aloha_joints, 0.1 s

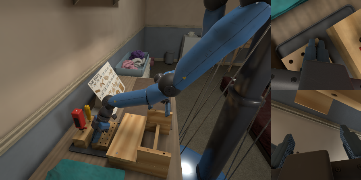R joints -31 -12 98 -109 62 -115, 309 140 232, -5 95 -31, -85 -20 -49, 94. L joints -6 27 42 -30 -55 70, 632 252 72, 32 38 -87, 76 -65 -1, 6. Torso joints 834. Base. Camera 325 693 681, 16 -84 -52, -98 -19 0
[-0.102, 0.475, 0.734, -0.529, -0.967, 1.217, 0.06, -0.542, -0.201, 1.718, -1.896, 1.084, -2.011, 1.00, 0.834, 0.000, 0.000, 0.000]

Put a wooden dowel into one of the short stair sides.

[-0.102, 0.462, 0.775, -0.519, -0.991, 1.201, 0.00, -0.542, -0.201, 1.718, -1.896, 1.084, -2.011, 1.00, 0.834, 0.000, 0.000, 0.000]
